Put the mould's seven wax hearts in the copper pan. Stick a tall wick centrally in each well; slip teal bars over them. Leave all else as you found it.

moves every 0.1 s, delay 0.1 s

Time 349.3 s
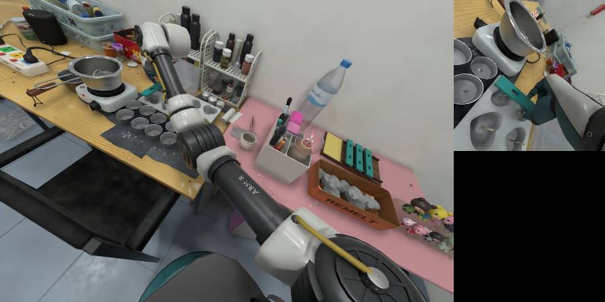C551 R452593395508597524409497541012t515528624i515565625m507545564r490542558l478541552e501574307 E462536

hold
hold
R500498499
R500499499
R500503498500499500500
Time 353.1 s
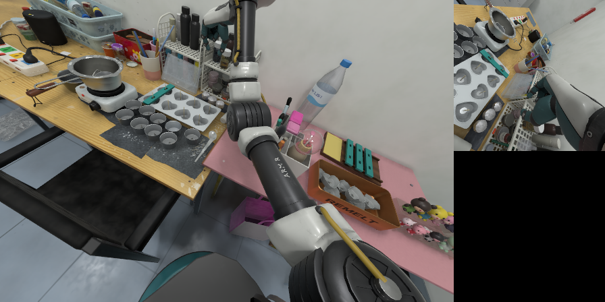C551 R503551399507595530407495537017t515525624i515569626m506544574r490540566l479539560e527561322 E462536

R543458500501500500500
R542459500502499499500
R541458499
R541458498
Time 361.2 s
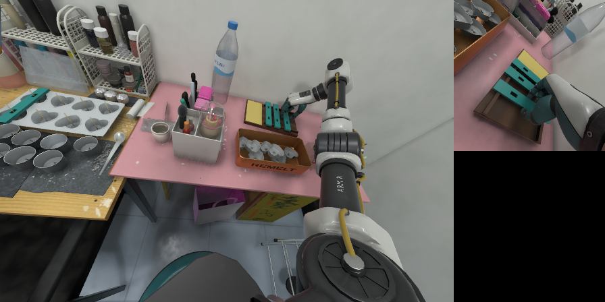C551 R593599388501600508401500516012t515527624i515564625m506544573r490540564l479539558e588563310 E462536

Ri501493499m500500497r500500497l501500498
R499494497m500500497r500500497l500500498
R499489496
R497481497501500500500i501493498m500500497r500501498l500500498
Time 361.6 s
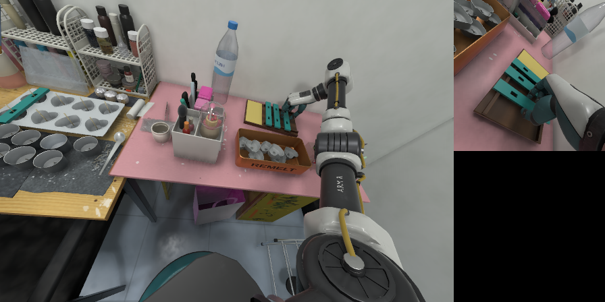C551 R593598388502600508401500516012t515527624i515564626m507544569r491540561l479539556e588563310 E462536

R496475497501501500500
R490467498502501501500
R482459500504502501500m500500498r499501498l500501499
R475454503505502502500
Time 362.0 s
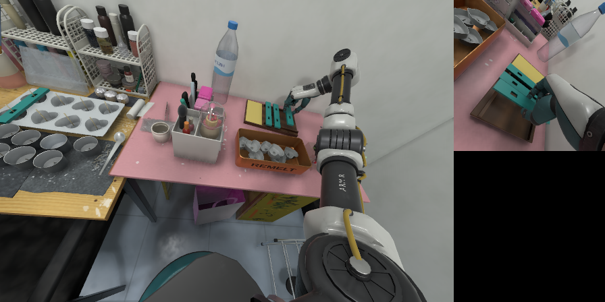C551 R591590388501600509401499517012t515527624i515564626m507544566r491541559l479539554e588560311 E462536

R470453504506503502500
R466455505507503503500
R464456505508504503500
R463457504508504503500
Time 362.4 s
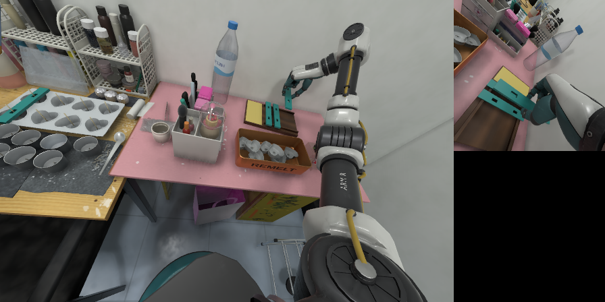C551 R580572391499598517402496520012t515527624i515564626m507544565r490541558l478540553e587559312 E462536

R463457504507503503500
R463457504508503503500
R462457504508504503500
R464457502508504503500
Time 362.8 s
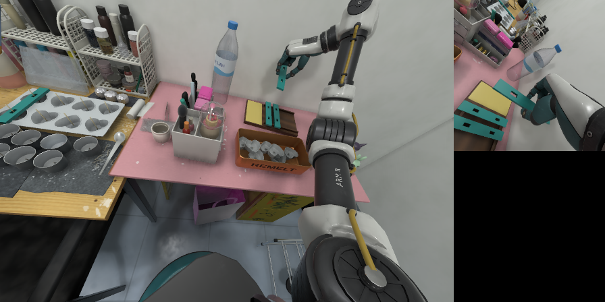C551 R565555394496596528404489524012t515527624i515564626m507544565r490541558l478540553e580558316 E462536

R464455501508503503500
R465454500508503503500
R465455500507504502500
R467454499507504502500
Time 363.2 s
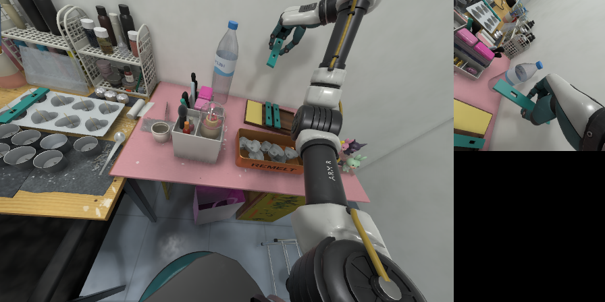C551 R551537396494592538405483528012t515527624i515564626m507544565r490541558l478540553e568554321 E462536

R467453497507503502500
R470453495507503502500
R471452494506503502500
R476455493506502502500
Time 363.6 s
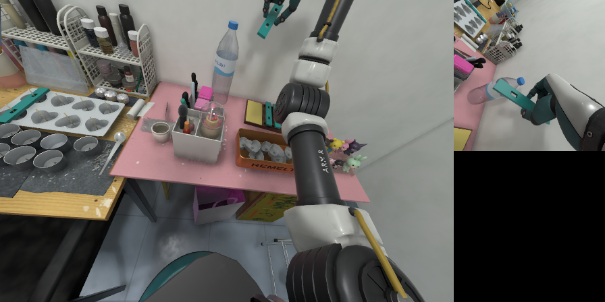C551 R536517396494588548408477531012t515527624i515564626m507544565r490541558l478540553e549541324 E462536

R481463493505502501500
R489476495
R495488497
R499496498
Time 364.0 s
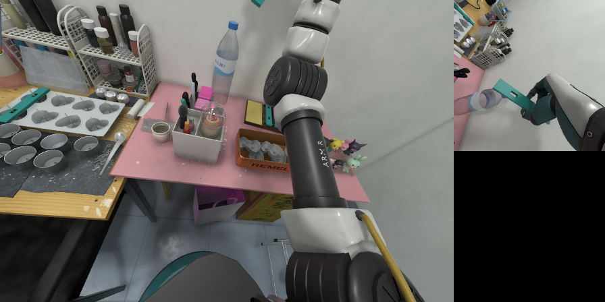C551 R530505394494585552409474531012t515527624i515564626m507544565r490541558l478540553e543533323 E462536

hold
R499498498501500501500
hold
R500498498
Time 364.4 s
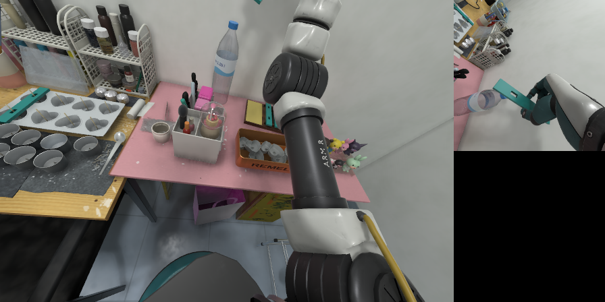C551 R530504394493585552409473531012t515527624i515564626m507544565r490541558l478540553e542533323 E462536

B500500501
B503503510
B507508527
B512514545
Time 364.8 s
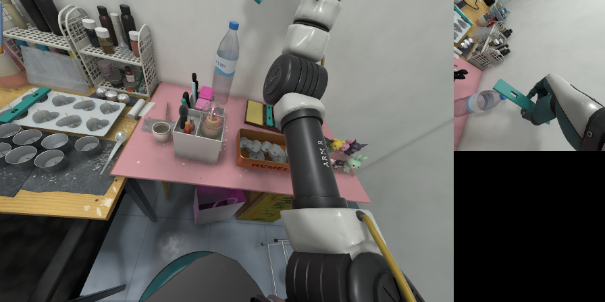C551 R530504394493585553409473531012t515527624i515564626m507544565r490541558l478540553e542534323 E462536

B515518559
R497498498500500499500 B517520563
B516519560
B513516551
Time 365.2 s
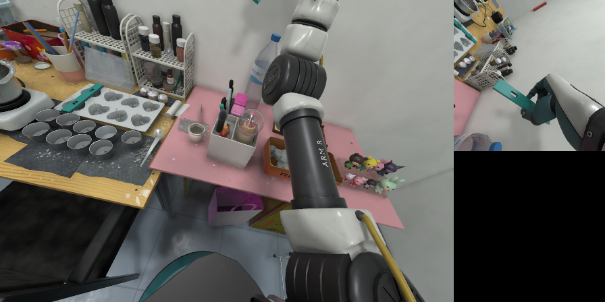C551 R529504394493585552409473531012t515527624i515564626m507544565r490541558l478540553e542533323 E462536

B509511535
B504505516
hold
hold
